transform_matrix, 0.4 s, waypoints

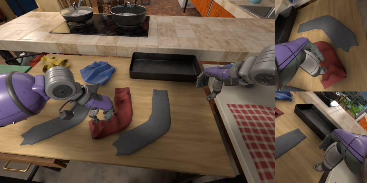R 479 -259 952, 0 0 -100, 98 19 0, 50, tips 15 15 124, 21 79 125, 4 80 125, -13 80 122. L 404 144 867, -10 21 -97, -41 88 23, 19, tips 15 -30 124, 21 -64 125, 4 -64 126, -13 -65 121. Base. Head 0 49. Camera 167 0 1304, 66 0 -75, 0 -100 0
right matrix: -0.188 0.982 0.000 0.479 0.982 0.188 0.001 -0.259 0.001 0.000 -1.000 0.952; gripper: 0.050; thumb: 0.015 0.015 0.124; index: 0.021 0.079 0.125; middle: 0.004 0.080 0.125; ring: -0.013 0.080 0.122
left matrix: -0.906 -0.412 -0.096 0.404 -0.423 0.882 0.206 0.144 -0.001 0.227 -0.974 0.867; gripper: 0.019; thumb: 0.015 -0.030 0.124; index: 0.021 -0.064 0.125; middle: 0.004 -0.064 0.126; ring: -0.013 -0.065 0.121
base: 0.000 0.000 0.000
head: 0.001 0.850

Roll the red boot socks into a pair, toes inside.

right matrix: -0.186 0.983 0.001 0.479 0.983 0.186 -0.001 -0.259 -0.001 0.000 -1.000 0.952; thumb: 0.015 0.014 0.124; ring: -0.013 0.081 0.122
left matrix: -0.906 -0.412 0.099 0.388 -0.424 0.878 -0.224 0.177 0.005 -0.245 -0.969 0.870; gripper: 0.020
head: 0.002 0.849
